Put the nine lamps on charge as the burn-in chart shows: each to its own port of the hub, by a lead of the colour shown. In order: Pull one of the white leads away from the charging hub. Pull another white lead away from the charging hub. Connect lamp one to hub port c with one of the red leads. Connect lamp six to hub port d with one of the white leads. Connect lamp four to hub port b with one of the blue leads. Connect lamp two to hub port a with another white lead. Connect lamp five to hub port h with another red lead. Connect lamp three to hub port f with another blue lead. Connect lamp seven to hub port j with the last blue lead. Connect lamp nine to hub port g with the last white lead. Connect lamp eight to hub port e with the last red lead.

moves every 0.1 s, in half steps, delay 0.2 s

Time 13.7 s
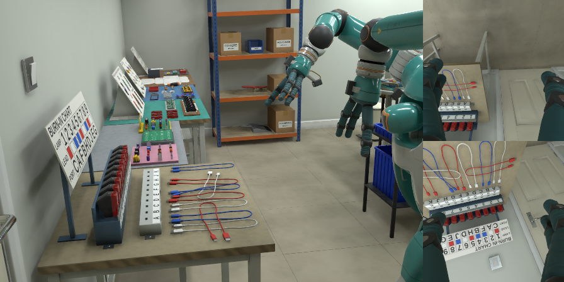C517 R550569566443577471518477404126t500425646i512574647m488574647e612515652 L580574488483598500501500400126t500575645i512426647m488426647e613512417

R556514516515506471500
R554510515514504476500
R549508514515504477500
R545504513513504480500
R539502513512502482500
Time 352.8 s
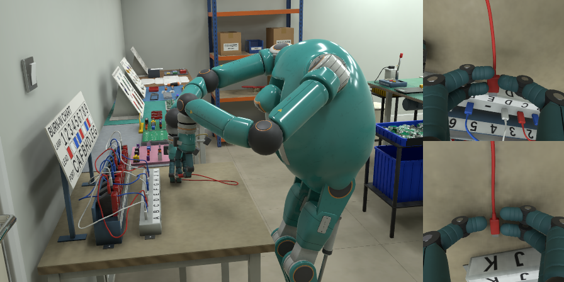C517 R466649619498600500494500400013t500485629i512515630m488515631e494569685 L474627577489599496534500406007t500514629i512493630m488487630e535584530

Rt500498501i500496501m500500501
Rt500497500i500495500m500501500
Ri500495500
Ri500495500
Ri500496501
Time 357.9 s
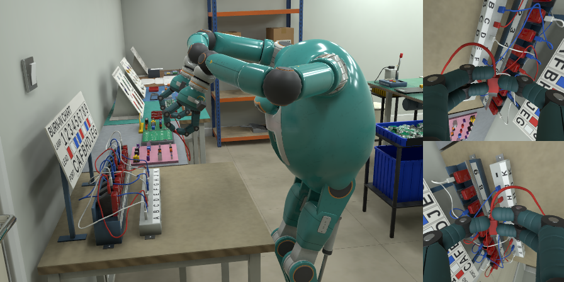C517 R463588617451587494587549499004t500487629i512506630m488510631e493530694 L470588568448585489420447471007t500514629i512493631m488487630e543547514

R480512499548440547500 L488512500447556521500
R470510496551444553500 L486516500445552523500
R458514494559450558500 L484518500442548525500
R448514493564454563500 L482518500440544526500
R441514490566462565500 L480522501436538528500
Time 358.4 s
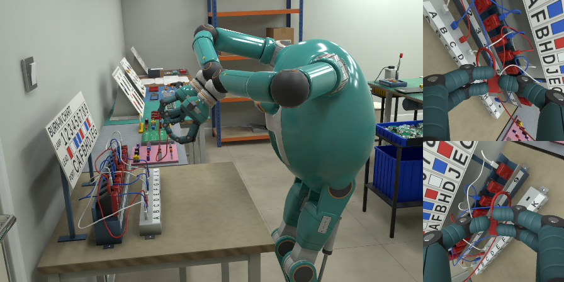C517 R456591616421561490539562569004t500487629i512506630m488510631e494525691 L466591567425564486437437546007t500514629i512493631m488487630e547548511

R433516491566472565500 L477522503436534530500
R430518493561482558500 L477522505438528528500
R433518491554490551500 L479522503440522526500
R441516492537496539500 L481520504444516525500
R446516493523498525500 L481516504451510522500e478526517
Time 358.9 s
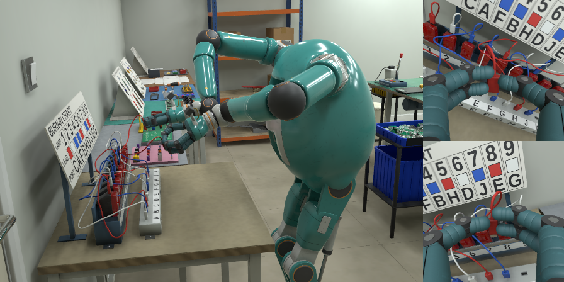C517 R438594614402515487490515598004t500487629i512506630m488511631e497529674 L459596568407533483473470591007t500514629i512493631m488487630e546556512

R450520495511500511500e497546492 L485512504463506517500
R454526496e491550507 L490510503474504515500
R460530495500500500500e493548505 L494508501485502508500
R464530495
R470524496
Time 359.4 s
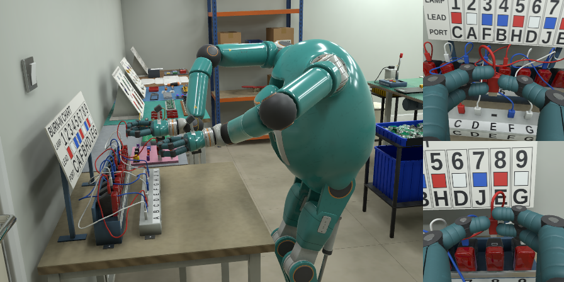C517 R424600612401500487487497599004t500487629i512506630m488511631e497543668 L455600568402510482482502598007t500514629i512493631m488487630e541563516

R478522499e500534502
R490514501e499522506
hold
hold
hold
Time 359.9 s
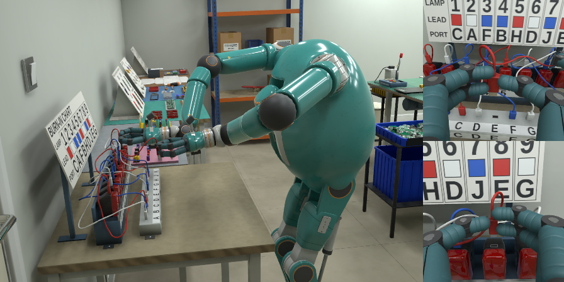C517 R418605611401500487487497599004t500487629i512506630m488511631e497552668 L455600568402510482482502598007t500514629i512493631m488487630e541564516

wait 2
R500506500
R500512500500498502500
R500516500502496502500
R500514500e497520508
R500512500e497522510
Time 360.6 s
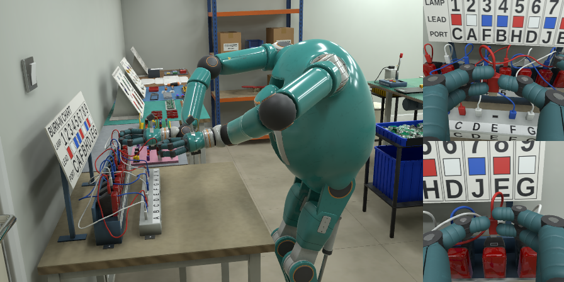C517 R418606611401500486486497599004t500487629i512506630m488511631e497553668 L455600568402510482482502598007t500514629i512493631m488487630e541564516

R500510502e497520508
R500508500
R500508500
hold
hold
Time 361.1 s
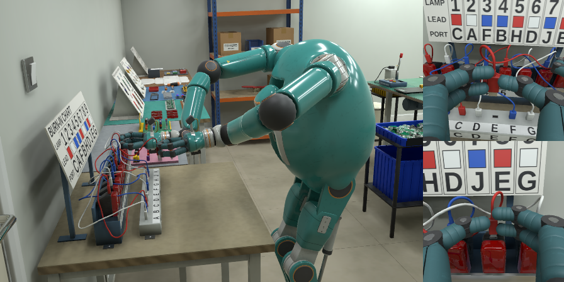C517 R418609611401499485485496599004t500487629i512506630m488511631e496558669 L455600568402510482482502598007t500514629i512493631m488487630e541564516

R500504500500498500500
R500506500500496500500
R500508500500494500500
R502508500500498502500
R504510501500506502500
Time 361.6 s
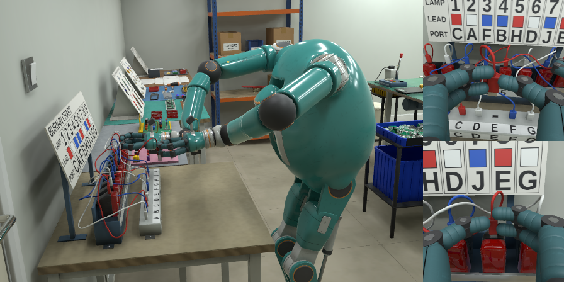C517 R418610611401499484484496599004t500487629i512507630m488511631e496558670 L455600568402510482482502598007t500514629i512493631m488487630e541564516

R502512500500510500500
R500514500501508496500
R498514500501500494500
R498516500501494494500
R500516500500490498500
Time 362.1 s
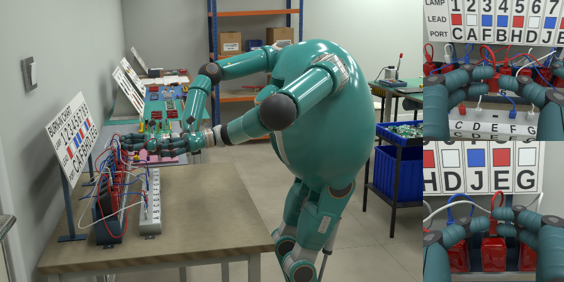C517 R418610611401498488488496599004t500487629i512507630m488510631e497560668 L455600568402510482482502598007t500514629i512493631m488487630e541564516

R502514500500492500500
R502514500500498500500
R500514500500504500500
R500514500500504498500
hold
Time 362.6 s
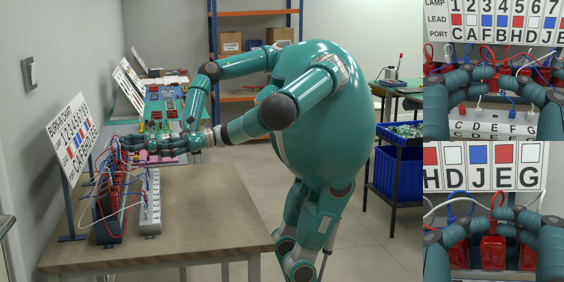C517 R418611611401498483483497598004t500487629i512507631m488511631e497560670 L455600568402510482482502598007t500514629i512493631m488487630e541564517

hold
R500508500t500512493i500490494m500489494 L498504500
R500502500t500505496i500498497m500496497 L496508499
R500500500t500497500i500507499m500504499 L494510501
R500498500t500494501i500510500m500507500 L496510501
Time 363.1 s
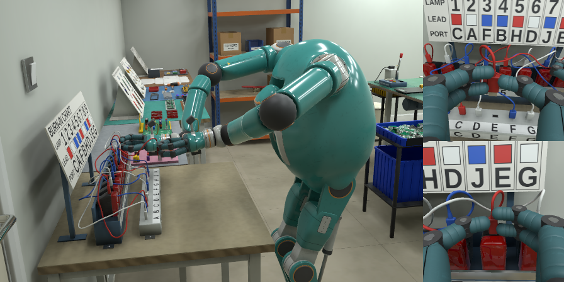C517 R418611611401498485485497599004t500487629i512507631m488511631e497560669 L455600568402510482482502598007t500514629i512493631m488487630e541564517

R502498500t500493502i500511501m500507501 L496512501
R504496501t500496501i500506501m500504501 L496516501
R512498502 L496520501
R520496503 L494520501
R530492504 L492520503
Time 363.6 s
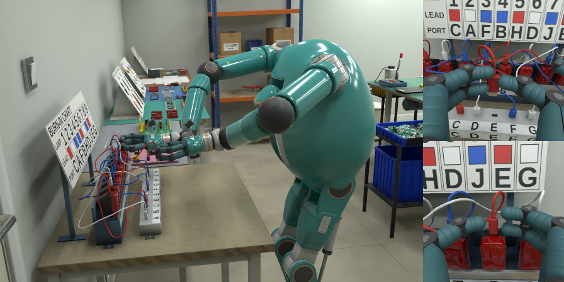C517 R418611611401499485485497599019t500481630i512517631m488517631e496559670 L454603569402509482482502598007t500514629i512493631m488487630e540566518

R538488505 L492522501500502500500
R543484512498502498500 L494524501
R544482520497502496500 L494524501
R542476530491500491500 L492524501
R543472540488500486500 L492524501
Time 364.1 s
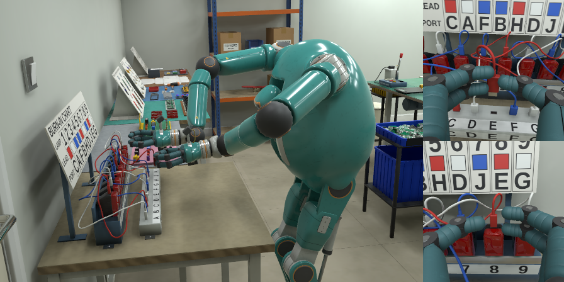C517 R427608613401500485485497599019t500481630i512518631m488517631e495553672 L452609569402509483483502598007t500514629i512493631m488487630e539570519

R544470548484502484500 L492524501
R545470554480502481500 L492526499
R541472554479502479500e494452564 L490528499500498500500
R535478553475504477500e498458564 L486530500
R531482553465510471500e500470577 L484532500500498498500
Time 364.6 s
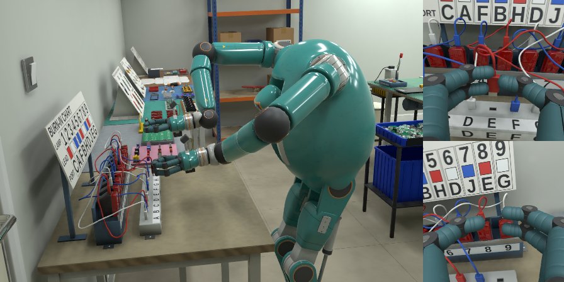C517 R438601623402509485486509599019t500481630i512518631m488517631e492540686 L450615569402509483483502599007t500514629i512493631m488487630e538574521

R529482556454514464500 L484530498500496500500
R524484560441522458500 L486528498500496500500
R522486563430530452500 L490526501
R522486563422540447500 L492516499
R520486561421548445500 L496508499
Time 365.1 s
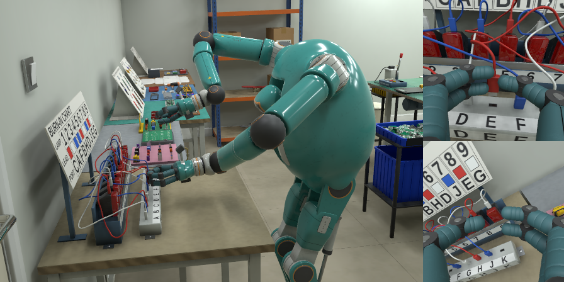C517 R449595640407535487507550587019t500481630i512518631m488517631e493532709 L446624569403510480480502598007t500514629i512493631m488487630e536579526

R521486557424556448500 L498502500500498500500
R521488555430564448500 L500502500
R522490549438566451500e527492552
R523492543445564456500
R526494536453564459500
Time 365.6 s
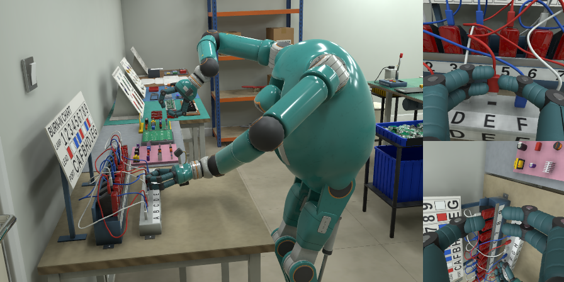C517 R455591656428569490567572518019t500481630i512518631m488517631e500533735 L444626569403510479479502598007t500514629i512493631m488487630e535581527

R530496534459566460500
R532496532465568463500
R534496533469572464500
R535496529472572466500e512492514
R533496527476570467500e513490512
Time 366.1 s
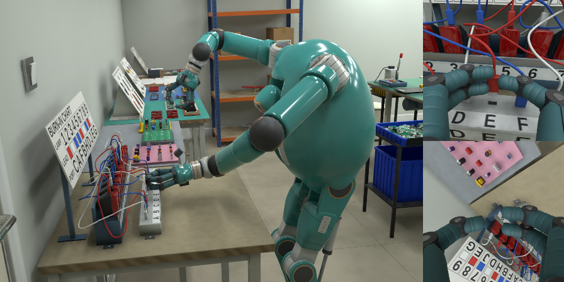C517 R464590667454588493575535444019t500481630i512518631m488517631e506532744 L444626569403510479479502598007t500514629i512493631m488487630e535581527

R529496524482564471500
R525500522487556476500
R522502515492546481500
R517500510496534485500
R508498503497516492500
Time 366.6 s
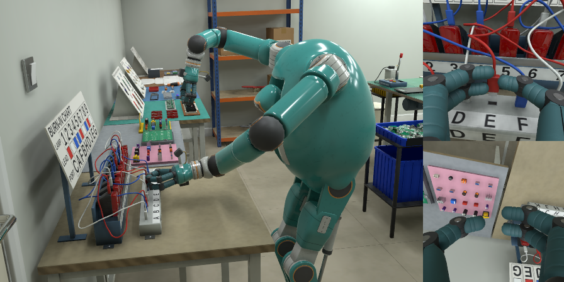C517 R473589674477597496530504405019t500481630i512518631m488517631e509530747 L444626569403510479479502598007t500514629i512493631m488487630e535581527

R502500500498504498500
hold
hold
R500500500 L498506500
L498512500500500498500
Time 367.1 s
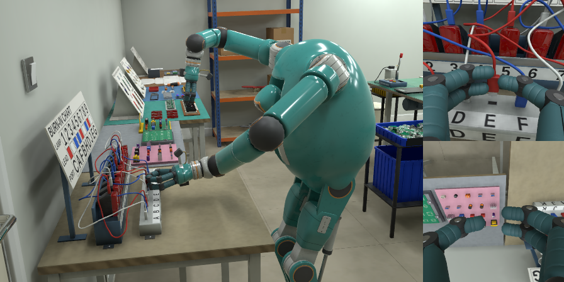C517 R475589675483599497515500401019t500481630i512518631m488517631e509530748 L444626569403510479479502598007t500514629i512493631m488487630e535581527

L498516500
L498516500502498498500
L500514500
L500512500
L500510500
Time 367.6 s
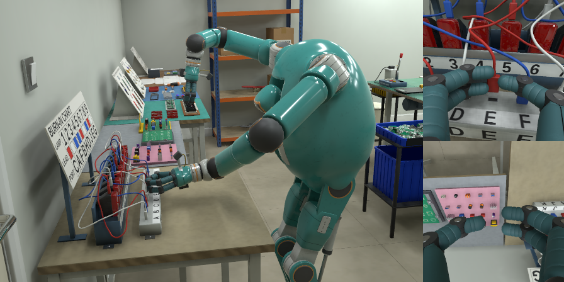C517 R475589675483599497515500401019t500481630i512518631m488517631e509530748 L444629568403511478479502598007t500514629i512493631m488487630e535582528

L500508500
hold
hold
hold
hold
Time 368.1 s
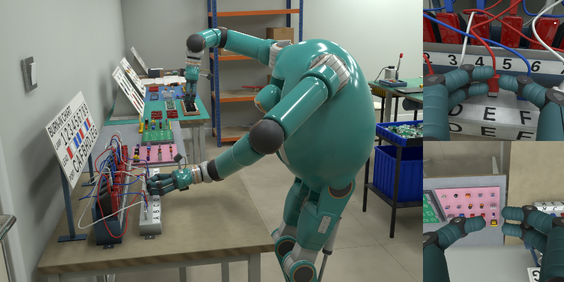C517 R475589675483598497515500401019t500481630i512518631m488517631e509530748 L444631568403511478478501598007t500514629i512493631m488487630e535583529

hold
hold
L498504498498504500500
L498506498498506500500
L500508498500500502500
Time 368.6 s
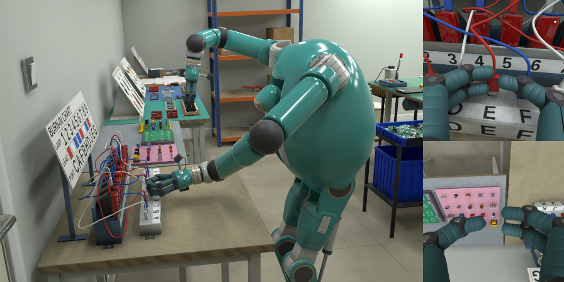C517 R475589675483599497515500401019t500481630i512518631m488517631e509530748 L444631568403511478478501598007t500514629i512492631m488487631e535583529

L500508500500494502500
L500510500500490500500
L498512500501492496500
L498514500501498494500
R498500500 L498516500501506494500
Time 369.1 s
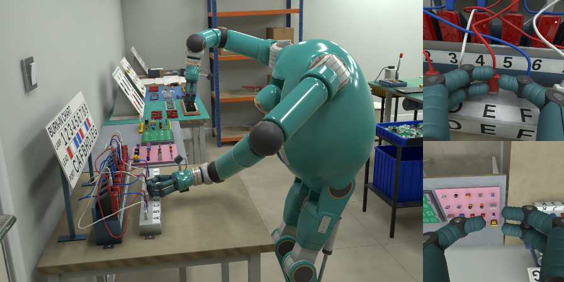C517 R475589675483598497515500401019t500481630i512518631m488517631e509530748 L444632568403510476476501597007t500514629i512492631m488487631e535585530

L498518498500508498500
L498520498500508500500
L500518500498502500500
L500512500498494500500
hold
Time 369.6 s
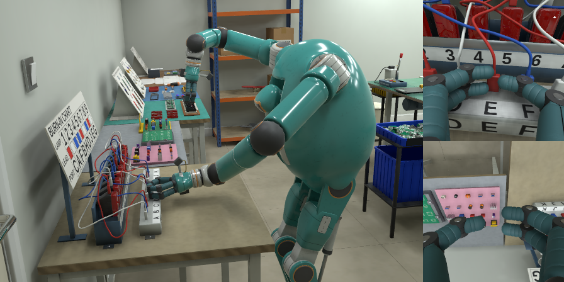C517 R475589675483599497515500401019t500481630i512518631m488517631e509530748 L444633568402511481481501598007t500514629i512492631m488487630e536584529

L498512500500498498500
hold
hold
L498506500t500487492i500510493m500512494
L500502500t500494496i500502496m500505497
L500500500t500502500i500493499m500498500
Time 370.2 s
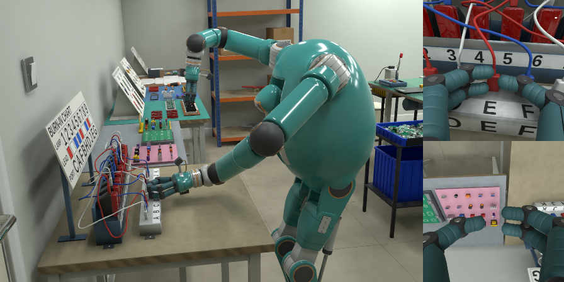C517 R475589675483599497515500401019t500481630i512518631m488517631e509530748 L444633568403510478478502598007t500514629i512492631m488487631e535585530

Lt500505501i500490500m500495500
L502498500t500506501i500490501m500495500
L504498501t500506500
L512496504i500498500m500499500
L520496505t500501500
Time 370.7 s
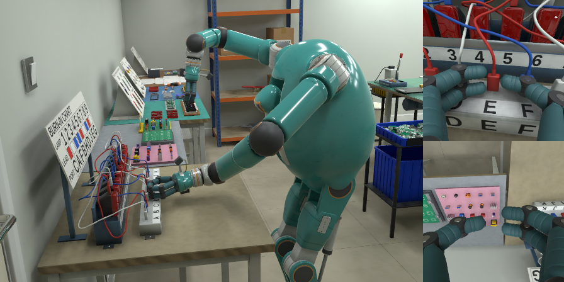C517 R475589675483598497515500401019t500481630i512518631m488517631e509530748 L445633569403511478478502598019t500518630i512483631m488483631e535585529

L531492506t500499500
L537488507
L537482507502500498500
L533474506506500497500
L532462504511498495500e507474479
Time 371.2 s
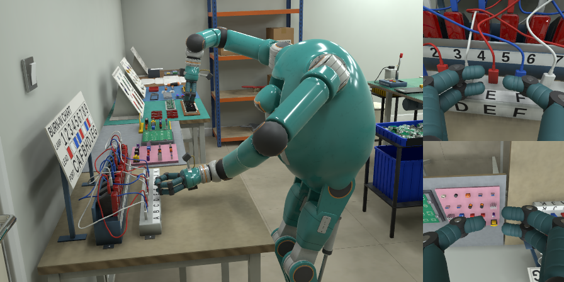C517 R475589675483598497515500401019t500481630i512518631m488517631e509530748 L452630570403511478478502598021t500520629i512482631m488482631e537584527

L532454504515496494500
L532450504519496490500
L530446504523496491500
L528450504528494490500
L526454503530492488500
